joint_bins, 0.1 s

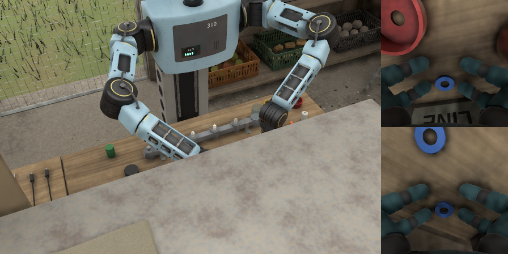R joints 88 27 -112 69 -84 68 99, 560 -173 796, 0 0 -100, -53 85 0, 34, tips 19 -25 109, 19 25 110, -19 25 110, -19 -25 110. L joints 100 24 -126 96 -83 58 145, 457 99 797, -1 0 -100, 20 98 0, 34, tips 19 25 109, 19 -25 110, -19 -25 110, -19 25 110. Torso joints 662. Base. Camera 1135 -413 1783, -67 24 -70, 36 93 -3

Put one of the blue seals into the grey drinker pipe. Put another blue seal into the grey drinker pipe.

128 128 128 128 128 128 128 78 128 128 128 128 128 128 128 128 128 128 128 128 128 128 128 128 128 128 128 78 128 128 128 128 128 128 128 128 128 128 128 128 128 128 128 128
